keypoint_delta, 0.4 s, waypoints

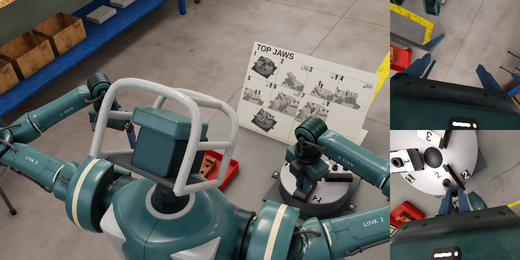R 213 937 742, -1 100 1, 54 2 -84, 15. L -328 901 935, 0 100 -1, -92 0 39, 110. Base. Camera 1054, -6 68 73, 100 9 0

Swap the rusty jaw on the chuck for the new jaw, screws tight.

R500500500494500509506500491 B500500500
